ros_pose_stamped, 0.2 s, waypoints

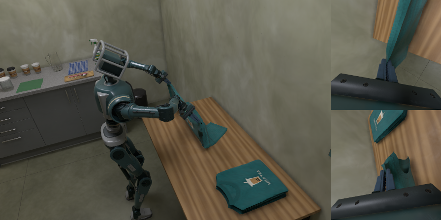R 520 -294 1054, 57 -48 -67, -76 0 -65, 4. L 519 303 1058, 65 0 -76, -76 -1 -65, 3. Base. Camera -26 -1566 2095, 21 80 -56, 95 -31 -10
right_pose: {position: {x: 0.5204, y: -0.2943, z: 1.0537}, orientation: {x: -0.584, y: 0.703, z: -0.399, w: 0.073}}
right_gripper: {position: 0.0039}
left_pose: {position: {x: 0.5189, y: 0.3032, z: 1.0582}, orientation: {x: -0.665, y: 0.660, z: -0.246, w: 0.246}}
left_gripper: {position: 0.0034}
base: {forward: 0.0000, left: 0.0000, turn_left: 0.000}

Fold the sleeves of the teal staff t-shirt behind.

right_pose: {position: {x: 0.4889, y: -0.2942, z: 1.0241}, orientation: {x: -0.593, y: 0.707, z: -0.381, w: 0.049}}
right_gripper: {position: 0.0026}
left_pose: {position: {x: 0.4870, y: 0.3032, z: 1.0286}, orientation: {x: -0.673, y: 0.668, z: -0.225, w: 0.224}}
left_gripper: {position: 0.0005}
base: {forward: -0.0001, left: -0.0001, turn_left: 0.000}
